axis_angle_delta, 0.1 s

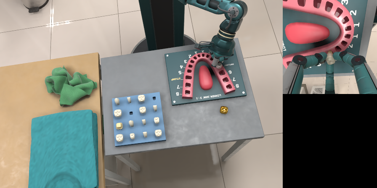R 312 235 73, -1 -3 -100, -91 42 0, 15, tips 0 -16 152, 14 8 152, -13 8 152. Base. Camera 868 64 1110, -36 -13 -92, -3 99 -12

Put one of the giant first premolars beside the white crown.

position: 0.0 0.0 -1.2; rotation: 0.78 -0.51 -0.36 0.2; gripper: 0.1; thumb: 0.0 0.4 -0.2; index: -0.6 -0.3 -0.3; middle: 0.6 -0.2 -0.2
base: 0.0 0.0 0.0
